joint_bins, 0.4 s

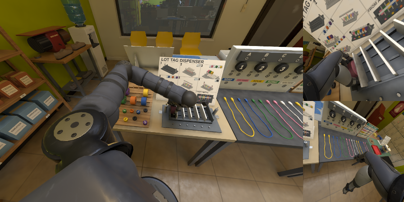R joints 109 55 -72 104 -99 95 -133, 532 -256 365, 0 0 -100, 100 0 0, 96, tips 15 -12 123, 21 106 124, 4 106 125, -13 107 122, -28 104 102. L joints 85 46 -101 115 51 -101 113, 497 256 44, -11 11 -99, -70 -71 0, 32, tips 13 -17 124, 16 -83 126, 6 -45 63, -10 -43 56, -22 -42 51. Torso joints 630. Base. Head 46 45. Camera 107 58 543, 49 50 -71, 72 -70 0

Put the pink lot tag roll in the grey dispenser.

128 128 128 128 128 128 128 255 128 128 128 128 128 128 128 128 128 128 128 128 128 128 128 128 128 128 128 128 128 128 137 123 157 130 126 104 130 127 130 127 128 131 129 128 128 129 128 128 128 128 128 128
